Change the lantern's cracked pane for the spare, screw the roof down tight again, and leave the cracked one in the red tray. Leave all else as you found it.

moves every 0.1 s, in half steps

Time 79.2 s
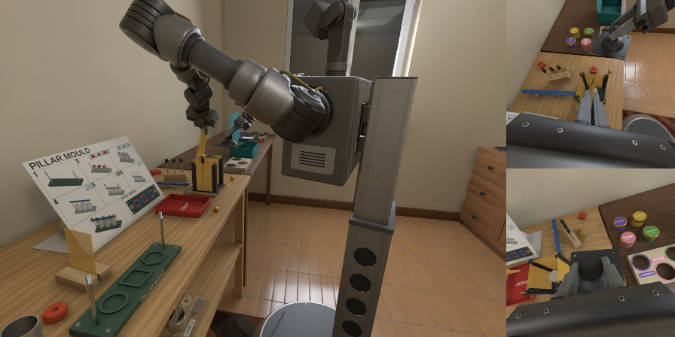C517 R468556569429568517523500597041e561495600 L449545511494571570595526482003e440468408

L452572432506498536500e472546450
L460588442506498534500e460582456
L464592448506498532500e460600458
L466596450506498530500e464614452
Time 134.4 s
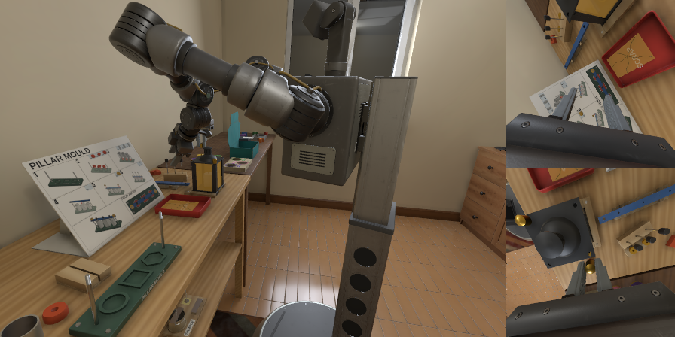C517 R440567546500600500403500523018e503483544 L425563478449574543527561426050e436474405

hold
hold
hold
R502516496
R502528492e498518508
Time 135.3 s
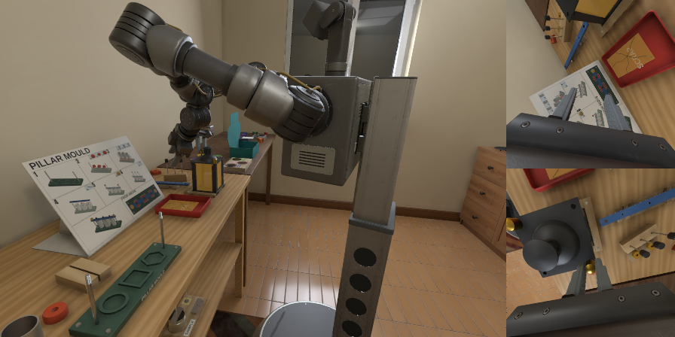C517 R439574545500600500403500523018e501489545 L425563478449574543527561426050e436475405

R502516500
R500514500
R500510500
hold
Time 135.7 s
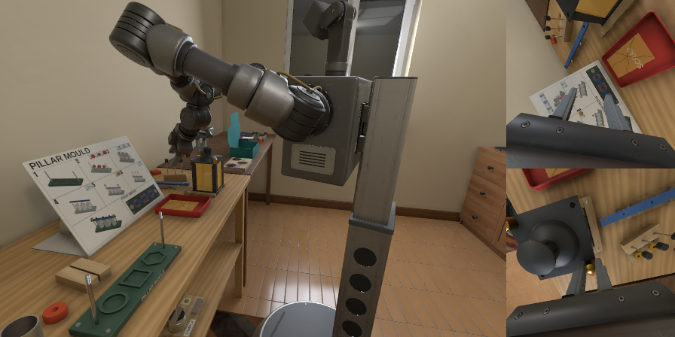C517 R439576545500600500403500523018e501491545 L425563478449574543527561426050e436474405

hold
R500504498500544500500
R500504498500586500500
R500504498500608500500
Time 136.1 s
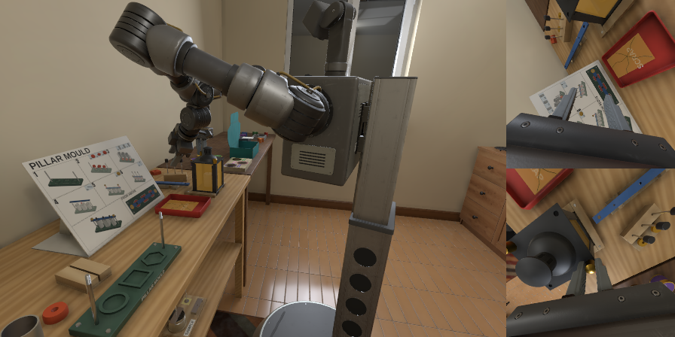C517 R439576545500600500418500557018e501492545 L425563478449574543527561426050e436475405

R500504498500610502500
R500504498500610500500e502508506
R500504498500610500500e500500500
R500504498500610500500e500496498
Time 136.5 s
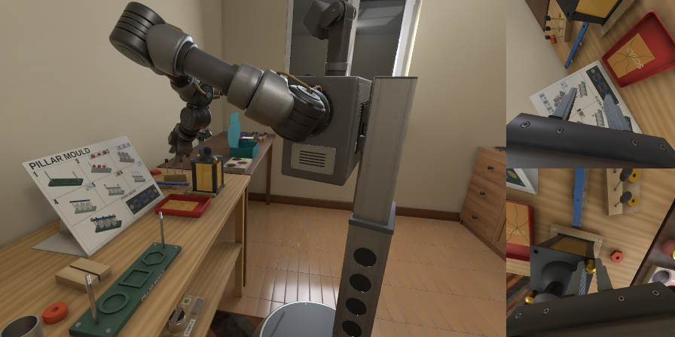C517 R439576545500600500481500598018e500495546 L425563478449574543527561426050e436474405

R500504498500610500500e502494500 L500502500
R500504498500612500500e502494500
R500504498500610500500e500498498
R500504498500610500500e500498498
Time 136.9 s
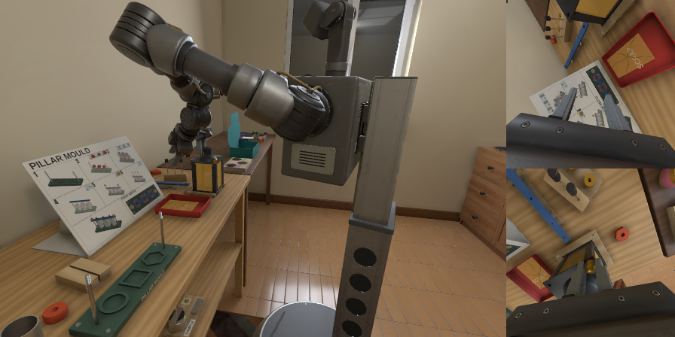C517 R439576545500600500556500583018e500495546 L426563478449574543527561426050e436474405

R500504498500610500500e500498498
R500504498500610500500e502494500
R500504498500610500500e502494500
R500504498500610500500e500496498
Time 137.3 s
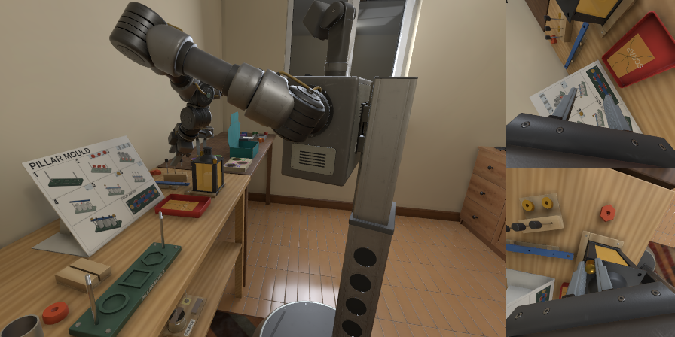C517 R439576545500600500598500521018e500495546 L426563478449574543527561426050e436474405

R500504498500610500500e500496498
R500504496500612500500e500496498
R500504496500610500500e500498498
R500504496500610500500e502494500
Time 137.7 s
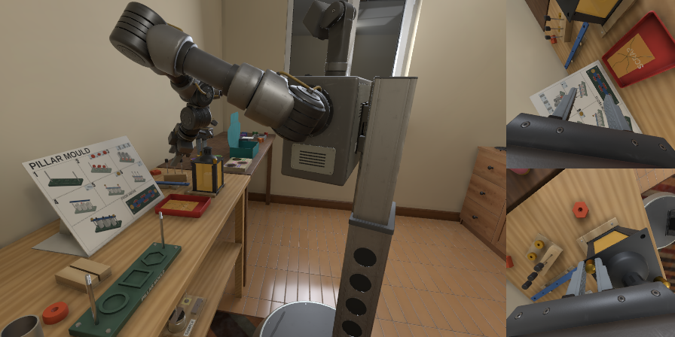C517 R440576545500600500584500446018e500495546 L426563478449574543527561426050e436474405

R500504498500608502500
R500504498500610502500e500498502
R500504498498610500500e500494498
R500504498500610500500e500492496
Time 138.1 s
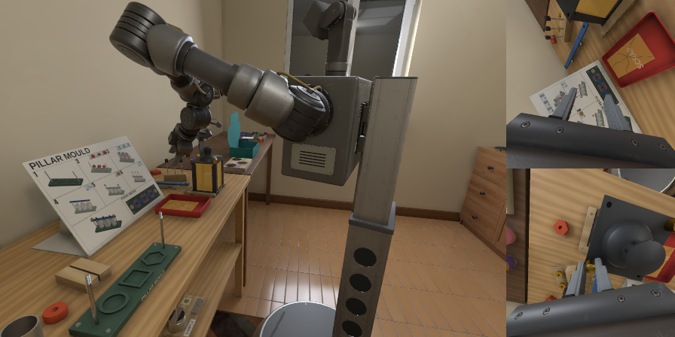C517 R440576545500600500522500402018e500495546 L426563478449574543527561426050e436474405

R498504498500610500500e502496500
R498504498500608500500
R498504498500602500510e500506500
R498504498500568502500
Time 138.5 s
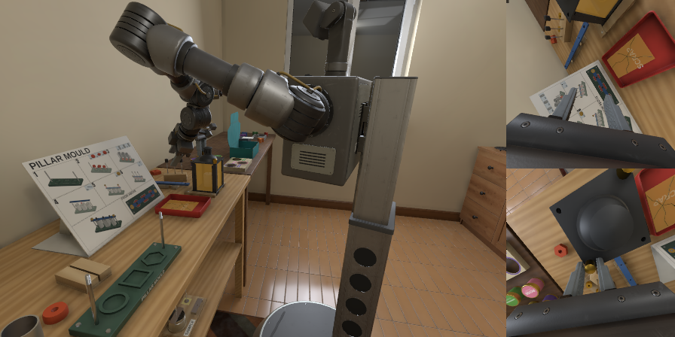C517 R439577545500600500451500413028e500496546 L425563478449574543527561426050e436474405

R500504500500522500500
R502502500498460500500
R502502500498412500500e506472500
R500500502500388500500
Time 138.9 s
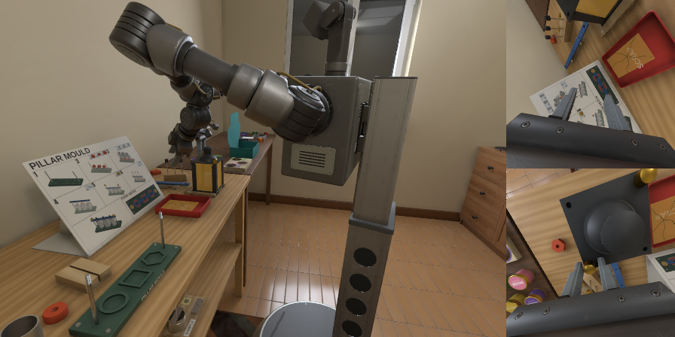C517 R439577545500600500475500403028e500495546 L425563478449574543527561426050e436474405

R500500500500384500500
R500502498500382500500e506478498
R500502500500384500500e504488500
R500502502500384500500e502494500
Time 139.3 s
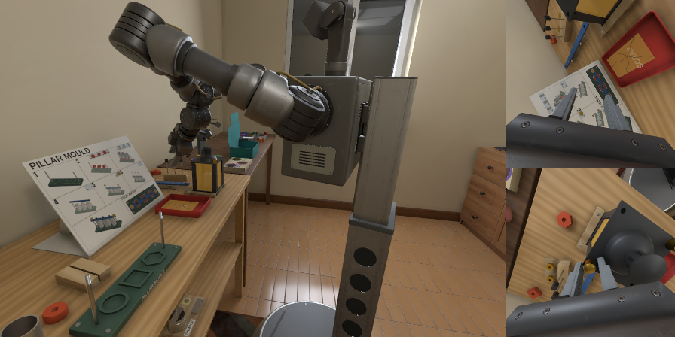C517 R439577545500600500553500415028e501491545 L425563478449574543527561426050e436474405

R500502500500382500500e502496500
R502502500500382500500e500498500
R500500500500384500500e502496500
R500502500500384500500e502494500
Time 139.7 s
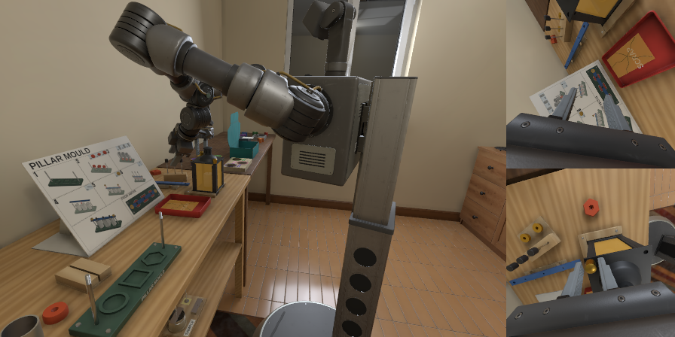C517 R439577545500600500600500493028e501491545 L425563478449574543527561426050e436474405

R500502500500384500500e502494500
R500502500500382500500e500496498
R500502500500382500500e502494500
R502502500500382500500e502494500
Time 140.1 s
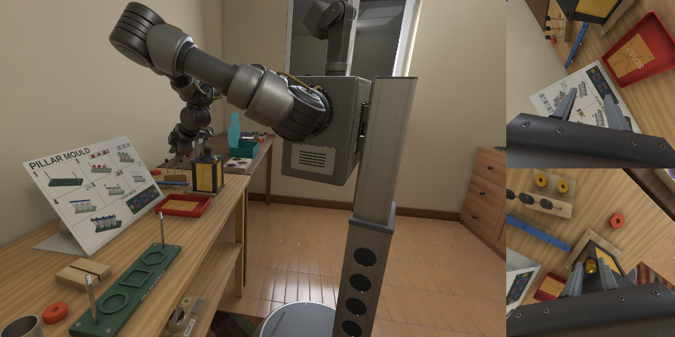C517 R439577545500600500573500569028e501491545 L425563478449574543527561426050e436474405

R500500500500384500500e502494500
R500502500500382500500e502494500
R500502500500382500500e502492500
R502502500500382500500e502494500
